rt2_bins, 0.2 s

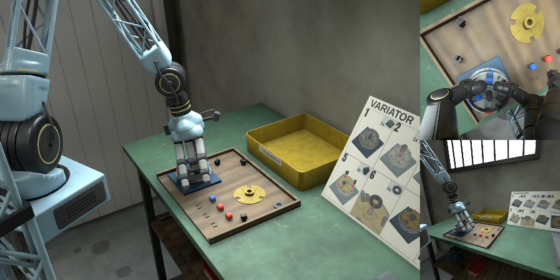R 487 -140 60, 7 -20 -98, -81 -59 6, 13, tips 0 -19 158, 30 119 161, 0 17 160, -30 119 161. Camera -338 -911 759, 66 58 -48, 62 -78 -9

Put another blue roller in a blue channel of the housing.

0 126 123 139 128 128 132 232 128 128 128 128 128 128 128 128 128 128 128 128
